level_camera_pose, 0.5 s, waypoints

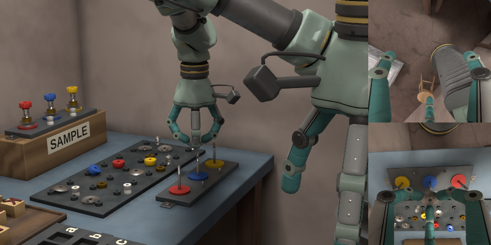R 16 382 1149, -1 100 1, -87 0 -50, 29, tips 0 -22 132, 20 11 132, -20 11 132. L 148 210 446, 0 100 0, -59 0 81, 142, tips 0 82 147, 71 -41 147, -71 -41 147. Base. Camera 468, -1 28 96, 100 2 0
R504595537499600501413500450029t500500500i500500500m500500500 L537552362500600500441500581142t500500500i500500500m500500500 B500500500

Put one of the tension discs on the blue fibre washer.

R505600536500600500414500450014t500503498i494497497m506496497
